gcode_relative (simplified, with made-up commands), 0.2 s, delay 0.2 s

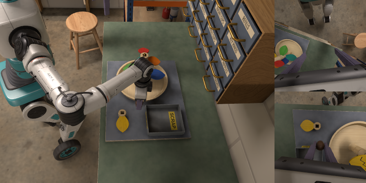R 374 -510 889, 0 0 -100, 59 81 0, 34. L 440 -28 1103, 0 0 -100, 0 100 0, 128. Camera 37 -935 1762, 34 46 -82, 84 -54 5

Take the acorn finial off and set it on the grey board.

T1 G91 G1 X-0.3 Y-0.9 Z-8.1 A0.0 B0.0 C0.0 S24.0
